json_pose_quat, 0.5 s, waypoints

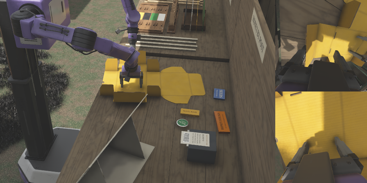R 494 -29 18, -3 24 -97, 99 12 0, 90. L 461 214 71, 4 -34 -94, 11 -93 35, 92. Base. Camera 749 -1527 1011, -12 82 -56, 99 15 0
{"right": {"position": [0.494, -0.029, 0.018], "rotation": [0.092, -0.657, -0.744, -0.082], "gripper": 0.090}, "left": {"position": [0.461, 0.214, 0.071], "rotation": [0.176, 0.983, 0.059, 0.011], "gripper": 0.092}, "base": [0.000, 0.000, 0.000]}

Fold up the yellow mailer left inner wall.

{"right": {"position": [0.493, -0.025, 0.003], "rotation": [0.097, -0.659, -0.741, -0.088]}, "left": {"position": [0.468, 0.174, 0.072], "rotation": [0.160, 0.985, 0.058, 0.008], "gripper": 0.091}}
